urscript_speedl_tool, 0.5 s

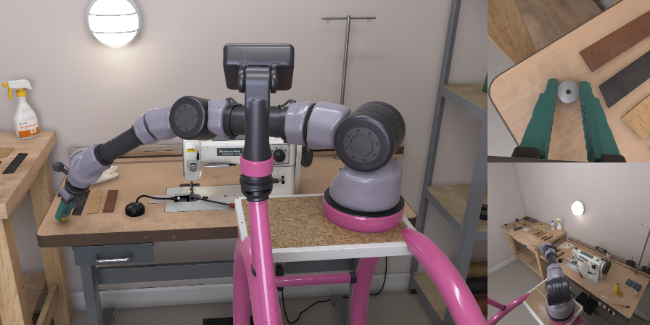R -563 794 1417, -48 82 32, 55 0 83, 24. Camera 822, 0 40 92, 100 0 0

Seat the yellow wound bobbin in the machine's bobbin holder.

speedl(in_tool([0.014, 0.087, -0.129, -0.35, 0.00, 0.50]), a=5)
rq_move(189)
